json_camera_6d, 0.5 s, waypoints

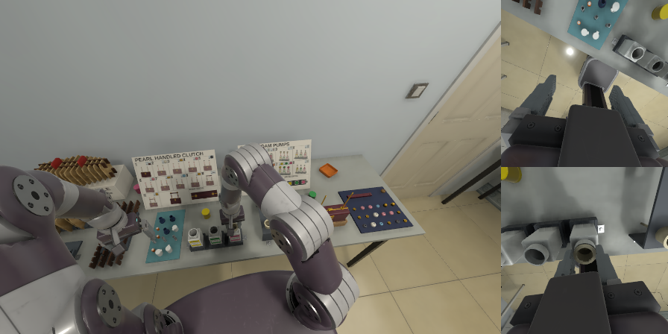R -75 261 812, 0 68 73, 98 -16 16, 38. L -379 246 604, 0 69 72, 91 -30 28, 94. Base. Camera 910, 0 -69 -72
{"right": {"position": [-0.075, 0.261, 0.812], "rotation": [-0.222, -0.712, 0.666, 0.975, -0.159, 0.155], "gripper": 0.038}, "left": {"position": [-0.379, 0.246, 0.604], "rotation": [-0.412, -0.656, 0.632, 0.911, -0.300, 0.283], "gripper": 0.094}, "base": [0.000, 0.000, 0.000]}

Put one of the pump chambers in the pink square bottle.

{"right": {"position": [-0.075, 0.261, 0.813], "rotation": [-0.222, -0.711, 0.667, 0.975, -0.158, 0.156], "gripper": 0.053}, "left": {"position": [-0.379, 0.246, 0.604], "rotation": [-0.412, -0.656, 0.633, 0.911, -0.299, 0.283], "gripper": 0.094}, "base": [0.000, 0.000, 0.000]}
